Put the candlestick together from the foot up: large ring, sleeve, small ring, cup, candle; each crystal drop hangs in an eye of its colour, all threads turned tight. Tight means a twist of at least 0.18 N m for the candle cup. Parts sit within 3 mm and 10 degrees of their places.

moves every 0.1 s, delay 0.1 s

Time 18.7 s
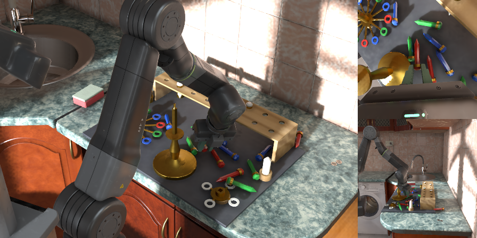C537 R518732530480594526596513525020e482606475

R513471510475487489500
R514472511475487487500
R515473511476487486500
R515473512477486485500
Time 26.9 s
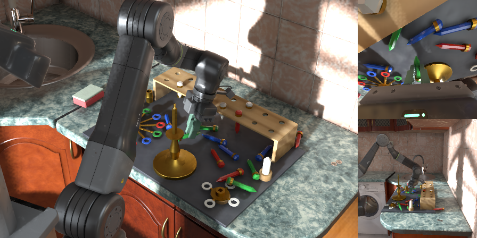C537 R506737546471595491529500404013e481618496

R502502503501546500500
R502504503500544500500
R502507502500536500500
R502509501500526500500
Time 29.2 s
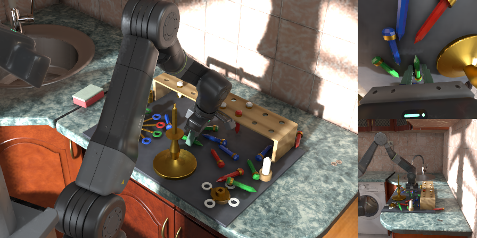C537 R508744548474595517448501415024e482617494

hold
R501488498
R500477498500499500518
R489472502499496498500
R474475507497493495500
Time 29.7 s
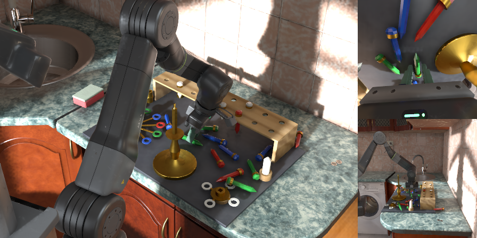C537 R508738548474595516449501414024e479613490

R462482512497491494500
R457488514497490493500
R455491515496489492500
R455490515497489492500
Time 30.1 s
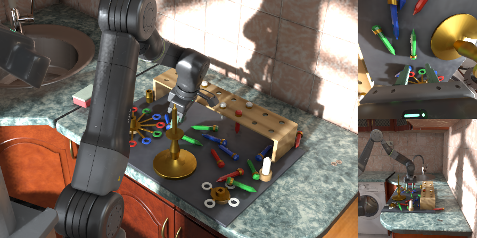C537 R491731553482598508462501408042e466610490

R455490516498489493500
R456490516498489493500
R456491516498489492500
R459494514498490492500
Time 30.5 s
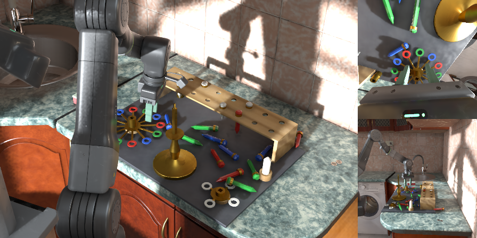C537 R472727561493600502478500403042e453609491

R471504510499493495500
R484512505500496498500
R495510501
R499503499
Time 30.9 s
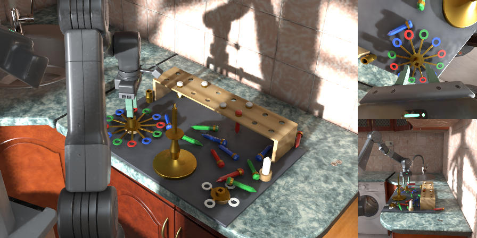C537 R461729565500600500487500401042e447612495

R500499498500500500500
R500499499
R500501499
R501508499
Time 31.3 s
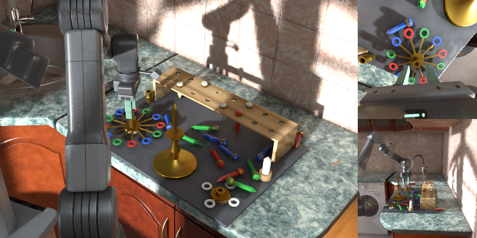C537 R460730565500600500487500401042e447612495

R501514499
R501516499
R500514499
R500509499
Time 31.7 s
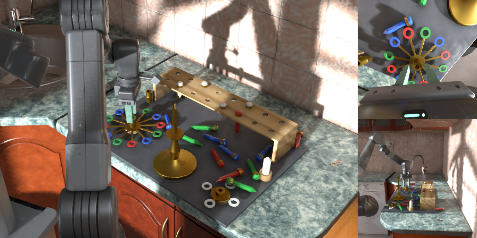C537 R461736565500600500487500401042e447614499

R500504499
hold
hold
R500499499500500500460
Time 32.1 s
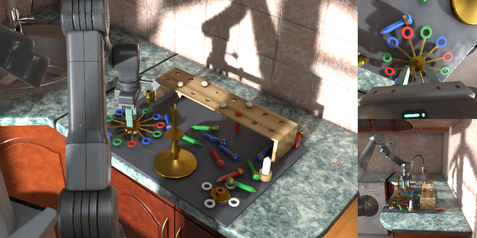C537 R461738565500600500487500401042e447615499

R500499499500500500460
R501499499500500500460
R501499499500500500468
hold
hold
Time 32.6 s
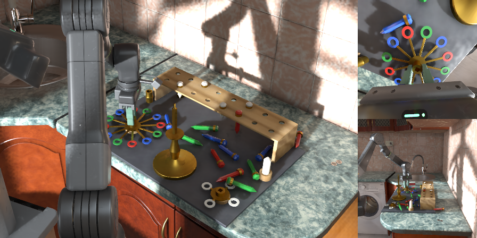C537 R461738565500600500487500401025e447615499

R500497498
R500486498
R501472498
R504459495
R507451490
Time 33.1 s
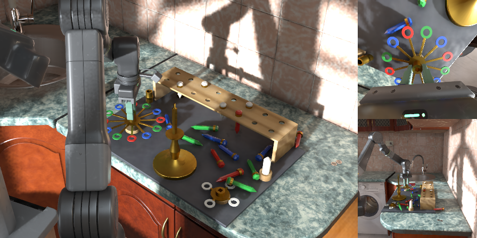C537 R461728564500600500487500401025e448610493

R510447488
R511447486
R512448485
R512448484
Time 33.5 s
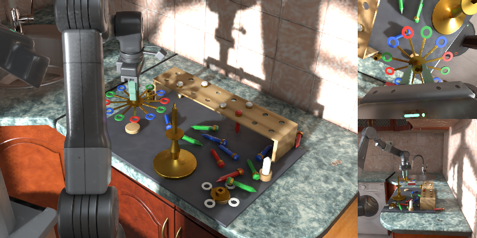C537 R466705559500600500487500401025e450602479

R515450481
R518453477
R522460471
R527467466
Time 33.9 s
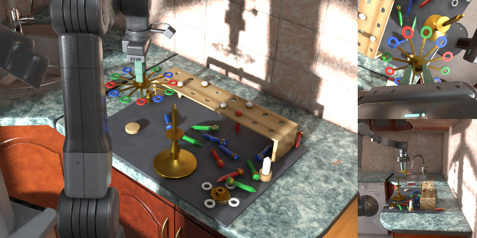C537 R473685549500600500487500401025e452596464

R531478461
R533489458
R533496457
R532500459
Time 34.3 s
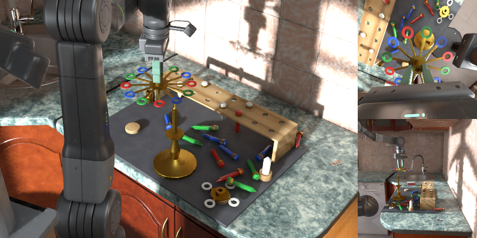C537 R487679531499600500487500401025e454593450

R524506469
R515512480
R507509491
hold
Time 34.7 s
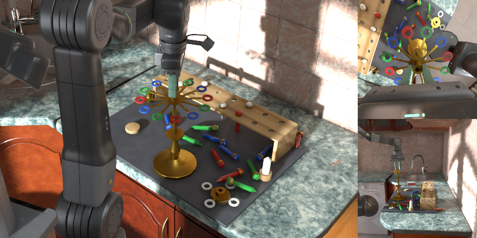C537 R495683522500600500487500401025e454592445

hold
hold
R499506499
R498514499
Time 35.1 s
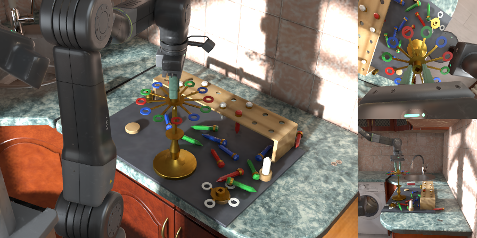C537 R495684522500600500487500401025e454592446

R499520499
R500523500
R500525500
R500525499
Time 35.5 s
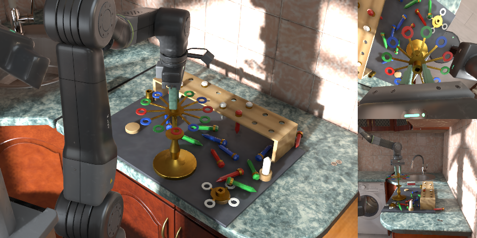C537 R495694522500600500487500401025e455593450

R499525499
R499524499
R500523499
R500522499
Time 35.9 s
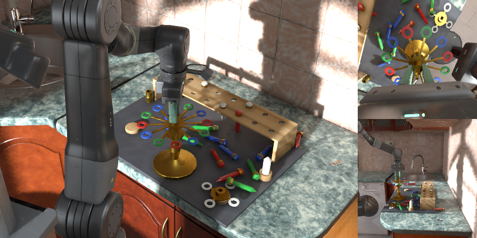C537 R495705522500600500487500401025e457594456

R500516499
R500510499500499500510
R500504499
hold
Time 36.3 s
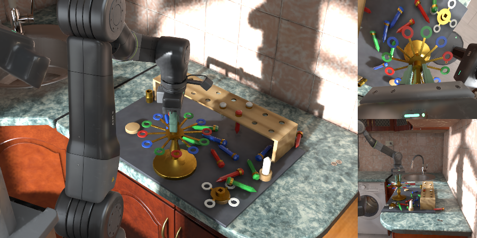C537 R495711522500600500488500401025e458595459

hold
hold
hold
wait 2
R499487499
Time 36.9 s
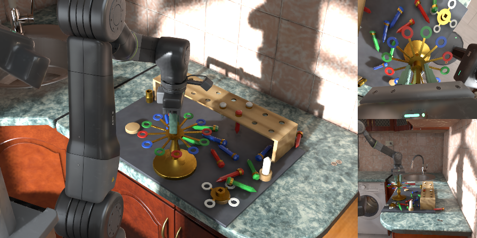C537 R495711522500600500488500401035e458595459

R496475501500500500505
R484475508500499499500
R472484516500497499500
R471495531500492498500
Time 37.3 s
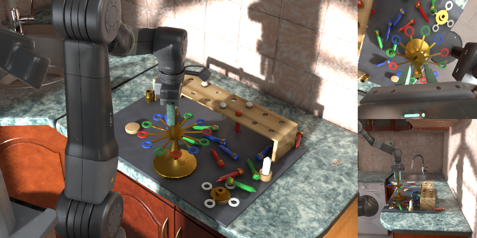C537 R490702524501600500489500401040e455594455

R478504543500488497500
R485509550500486497500
R488509551501485497500
R489509550501485496500
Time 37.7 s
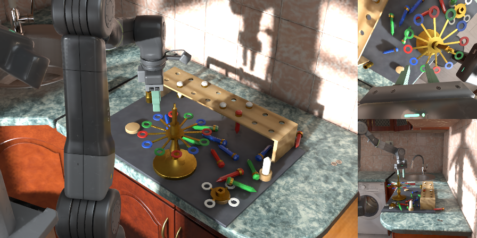C537 R481704543505600500507499400040e454598470

R489509550501485496500
R490509551501485496500
R490508551502485497500
R490508551502484497500
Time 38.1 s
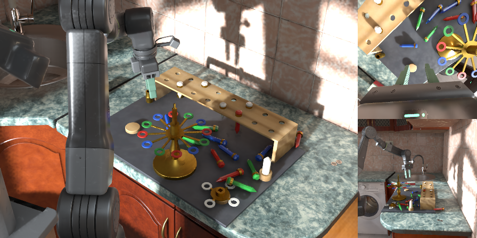C537 R476708566511599502530499404040e451607488

R490508550503484497500
R489509551503484496500
R490510551503484496500
R490514550503482497500
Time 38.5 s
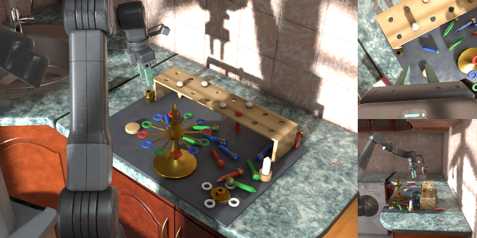C537 R472712589515599508552499414040e448618503

R492518545504481497500
R498526524504480496500
R504533503504482496500
R506532494503488498500
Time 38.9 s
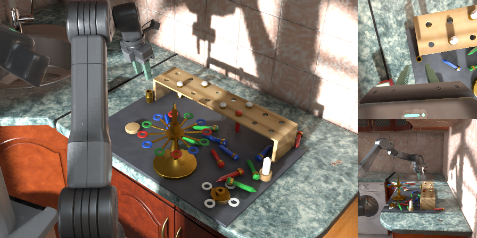C537 R469723604517597517574499433040e447626511

R506526495502494499500
R504515498
hold
hold
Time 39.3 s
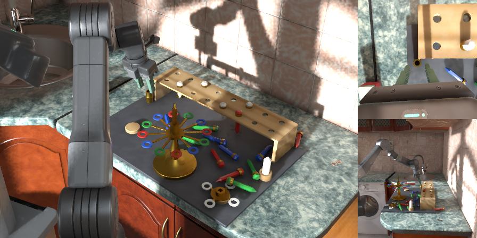C537 R471732603517597520579499439040e448628513

hold
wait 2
R502499498
hold
hold
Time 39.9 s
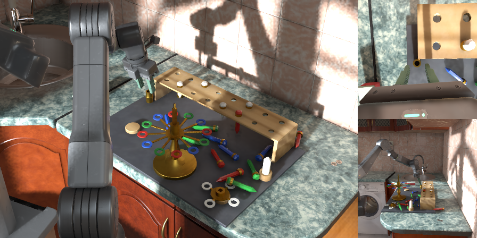C537 R471732603517597520579499439040e448628513

hold
R502508501
R503517503500499501500
R504522504
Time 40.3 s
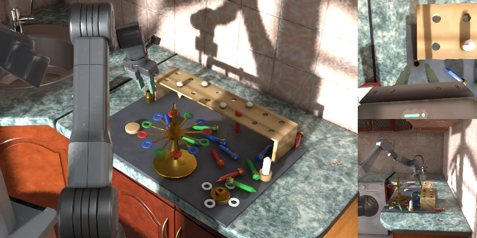C537 R472735603516597520579499439040e448630515

R504520503
R502512502501500500500
R501505500
hold
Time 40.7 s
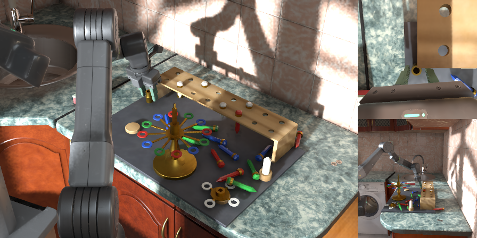C537 R473742605516597521580500439040e449633517

hold
R500499499500500500460
hold
hold
hold
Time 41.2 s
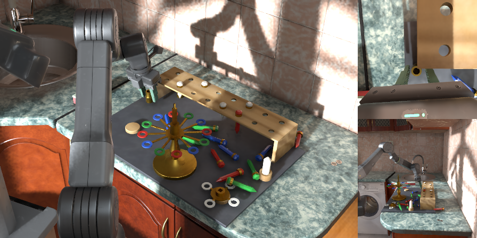C537 R473742605516597521580500439024e449634518

hold
hold
R501496499
R501485498
R502473494500502500500
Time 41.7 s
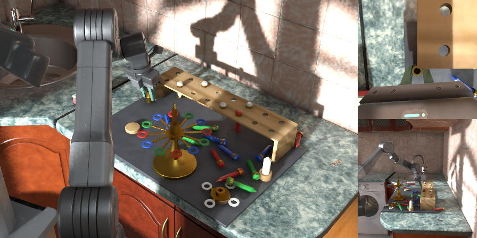C537 R473740605516597521580500439024e449632516

R505466481500505500500
R509465468500508500500
R512467459500511500500
R513470455500512500500
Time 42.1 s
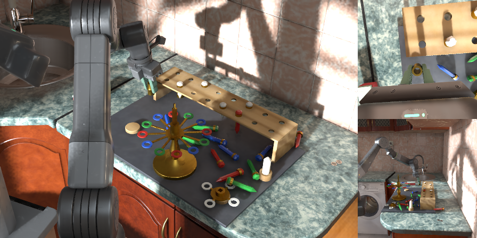C537 R476726593518597519572500431024e450620505

R513470454500512500500
R514470454499513500500
R514470454499513500500
R513471453500512500500
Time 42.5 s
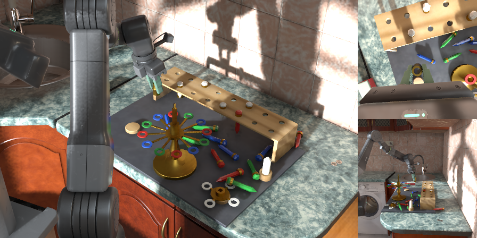C537 R482713573521597515558500419024e452607488

R513471453500512500500
R513470453500513500500
R513470454499513500500
R513470454499513500500
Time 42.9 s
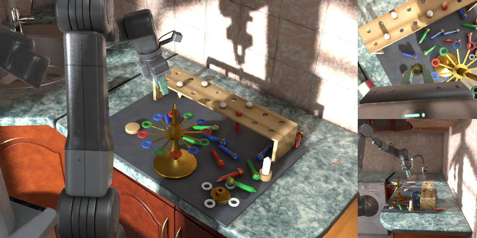C537 R488700553523597511542501409024e453598469

R513471454499513500500
R512471453500512500500
R512471453500512500500
R512472455499512500500
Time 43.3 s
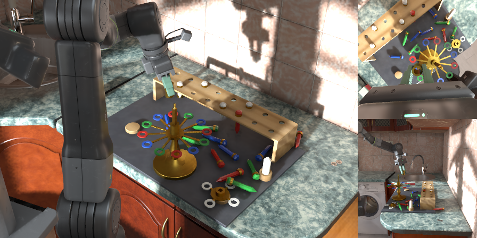C537 R493688533525597507524501403024e452593450

R510484465499510500500
R507497476500507500500
R504501488
hold
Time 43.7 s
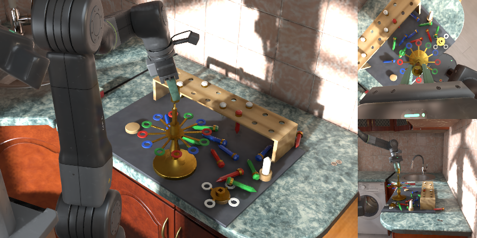C537 R496684522525597504514501401024e451592440

R500500500499500500500
hold
hold
hold
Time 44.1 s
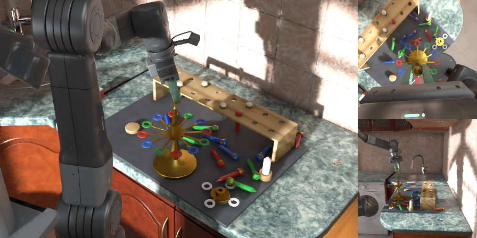C537 R496685522525597503514500401024e451592441

hold
hold
R499499500
R499500500
R499500500
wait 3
